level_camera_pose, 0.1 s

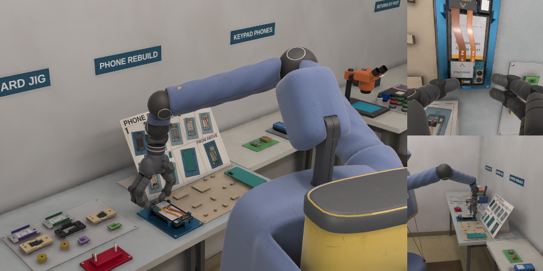R -164 894 1506, -8 99 -9, -72 -12 -68, 56, tips 0 -40 164, 15 38 167, -15 38 166. Base. Camera 935, 0 40 92, 100 -1 0
R459724626492599491428488432056t500500500i500500500m500500500 B500500500

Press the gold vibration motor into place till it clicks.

R459724626491599491428488432056
